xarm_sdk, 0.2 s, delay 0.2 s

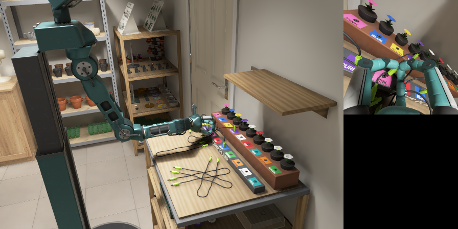R 684 39 106, 97 -3 -26, 0 -99 12, 2, tips 0 -14 138, 4 2 137, -7 4 137. Base. Camera 126 -1185 808, 23 87 -43, 96 -28 -5
arm.set_servo_cartesian([684.0, 38.6, 106.0, 155.5, -73.7, 23.8])
arm.set_gripper_position(11)
arm.move_thumb(0.0, -14.4, 138.0)
arm.move_index(4.1, 2.4, 137.1)
arm.move_middle(-7.5, 4.3, 137.4)
base.move(0.0, 0.0, 0.0)

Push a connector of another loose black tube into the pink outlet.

arm.set_servo_cartesian([683.1, 39.7, 114.0, 155.5, -73.7, 23.8])
arm.set_gripper_position(0)
arm.move_thumb(0.0, -9.3, 134.0)
arm.move_index(-0.9, -0.7, 133.1)
arm.move_middle(-1.4, 0.3, 133.4)
